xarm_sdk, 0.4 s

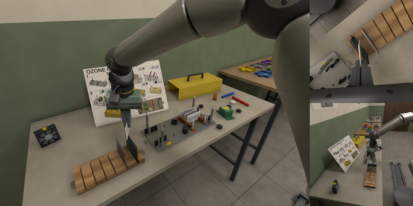R 563 127 172, 0 0 -100, 51 86 0, 1. Base. Camera 137 275 511, 73 -46 -51, -53 -84 -1
arm.set_servo_cartesian([562.5, 126.7, 172.2, 179.7, 0.1, 149.0])
arm.set_gripper_position(6)
base.move(0.0, 0.0, 0.0)

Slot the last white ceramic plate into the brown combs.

arm.set_servo_cartesian([563.0, 9.0, 171.9, 180.1, 0.0, 129.6])
arm.set_gripper_position(0)
base.move(0.0, 0.2, 0.0)
